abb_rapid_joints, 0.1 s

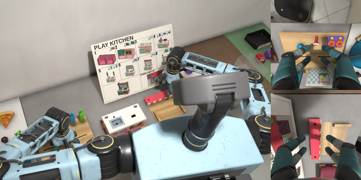R joints 71 28 -84 80 -106 84 36, 521 -118 75, 0 0 -100, -96 -27 0, 51, tips 19 -34 131, 19 34 131, -19 34 131, -19 -34 131. L joints 62 103 -91 135 73 -66 -39, 281 375 77, 0 0 -100, -27 96 0, 28, tips 19 22 131, 19 -22 131, -19 -22 131, -19 22 131. Torso joints 706. Base. Camera -221 255 1109, 58 -16 -80, -18 -98 7
T_ROB_R: MoveAbsJ [71.2,28.0,-84.0,79.9,-105.7,84.2,36.0], vmax, fine, tool0;
T_ROB_R: g_MoveTo 51.4;
T_ROB_R: Set_thumb [18.6,-33.7,131.0];
T_ROB_R: Set_index [18.6,33.9,131.2];
T_ROB_R: Set_middle [-18.6,34.0,130.9];
T_ROB_R: Set_ring [-18.6,-34.1,131.3];
T_ROB_L: MoveAbsJ [61.7,103.2,-90.8,134.9,73.5,-65.6,-39.2], vmax, fine, tool0;
T_ROB_L: g_MoveTo 27.6;
T_ROB_L: Set_thumb [18.6,22.1,131.4];
T_ROB_L: Set_index [18.6,-21.8,131.3];
T_ROB_L: Set_middle [-18.6,-21.9,130.9];
T_ROB_L: Set_ring [-18.6,21.9,131.0];
Set_torso [706.0];
Set_base [0.0,0.0,0.0];

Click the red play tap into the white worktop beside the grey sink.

T_ROB_R: MoveAbsJ [71.2,27.9,-84.0,79.9,-105.7,84.2,35.9], vmax, fine, tool0;
T_ROB_R: g_MoveTo 52.0;
T_ROB_R: Set_thumb [18.6,-34.0,131.1];
T_ROB_R: Set_index [18.6,34.3,131.3];
T_ROB_R: Set_middle [-18.6,34.5,130.7];
T_ROB_R: Set_ring [-18.6,-34.7,131.5];
T_ROB_L: MoveAbsJ [59.5,100.7,-93.0,132.5,70.3,-62.3,-37.8], vmax, fine, tool0;
T_ROB_L: Set_thumb [18.5,21.6,131.0];
T_ROB_L: Set_index [18.6,-22.1,131.4];
T_ROB_L: Set_middle [-18.6,-21.5,130.8];
T_ROB_L: Set_ring [-18.6,21.4,131.1];
Set_base [-0.2,0.1,0.0];
